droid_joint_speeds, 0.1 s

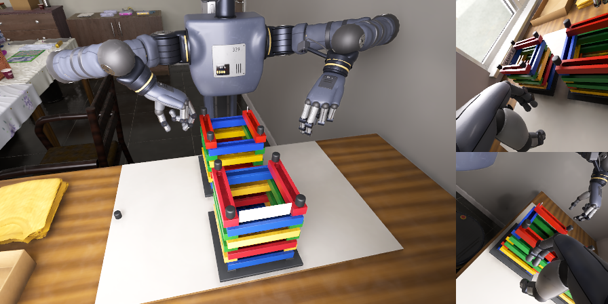R joints 92 62 -76 105 124 -82 -50, 445 -215 200, -1 -1 -100, -9 100 -1, 30, tips 15 24 124, 24 69 126, 6 69 126, -10 41 63, -21 39 58. L joints 109 51 -97 107 97 -57 12, 531 135 208, 0 -1 -100, -69 72 0, 41, tips 15 -19 124, 24 -74 125, 6 -75 125, -10 -41 66, -21 -39 59. Torso joints 643. Base. Camera 1057 -193 564, -78 15 -61, 20 98 0

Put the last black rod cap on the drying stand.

[-0.11, 0.18, -0.18, -0.40, -0.13, 0.16, -0.23, 0.68, 0.000, 0.000, 0.000, 0.000, 0.000, 0.000, 0.000, 0.000, 0.000, 0.000, 0.000, 0.000, 0.000, 0.000, 0.000, 0.02, -0.02, 0.01, -0.03, 0.03, -0.03, -0.01, 0.57, 0.000, 0.000, 0.000, 0.000, 0.000, 0.000, 0.000, 0.000, 0.000, 0.000, 0.000, 0.000, 0.000, 0.000, 0.000, -0.015, 0.000, 0.000, 0.00]
